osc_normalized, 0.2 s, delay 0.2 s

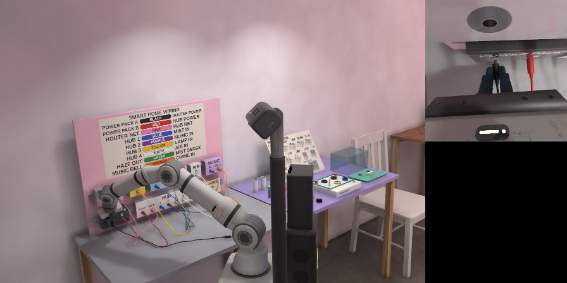R 798 -181 829, 29 -40 -87, -62 -77 15, 11. Base. Camera -231 1455 1691, 27 -93 -25, -96 -26 -6

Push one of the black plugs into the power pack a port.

[0.014, -0.010, 0.000, 0.000, 0.000, 0.000, 0.99, 0.000, 0.000, 0.000]
